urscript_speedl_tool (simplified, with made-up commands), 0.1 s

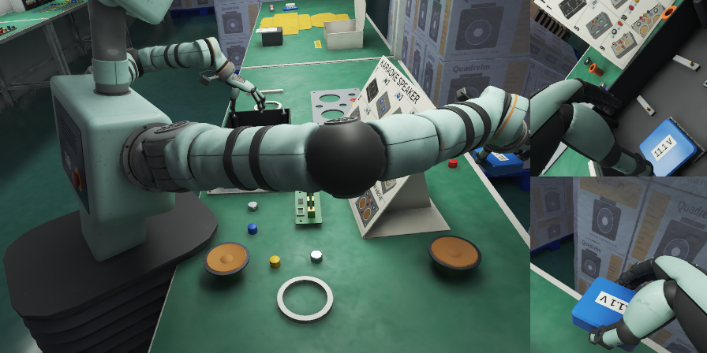R 403 425 660, -5 85 53, 100 0 8, 55, tips 13 5 105, 17 72 105, 4 73 105. L -100 489 1127, -1 100 2, -100 -1 9, 72, tips 13 3 105, 18 -81 105, 3 -82 106. Base. Camera 612, -5 54 84, 100 9 0

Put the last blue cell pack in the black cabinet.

right: speedl(in_tool([0.007, -0.009, -0.005, 0.00, 0.00, 0.00]), a=5)
right: rq_move(129)
right: set_thumb([0.000, 0.000, 0.000])
right: set_index([0.000, 0.000, 0.000])
right: set_middle([0.000, 0.000, 0.000])
left: speedl(in_tool([-0.002, 0.009, -0.002, 0.00, 0.00, 0.00]), a=5)
left: rq_move(27)
left: set_thumb([0.000, 0.000, 0.000])
left: set_index([0.000, 0.000, 0.000])
left: set_middle([0.000, 0.000, 0.000])
set_base([-0.032, 0.167, -0.38])
